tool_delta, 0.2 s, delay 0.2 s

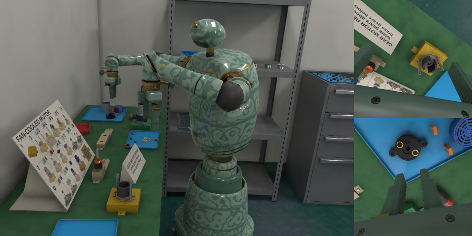R -359 532 1845, 0 100 0, 29 0 96, 22. L -78 402 1089, 0 100 0, 36 0 -93, 110. Base. Camera 672, 2 33 94, 100 -5 0

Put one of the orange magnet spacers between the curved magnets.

R538551545499500489500 L500500500 B500500500
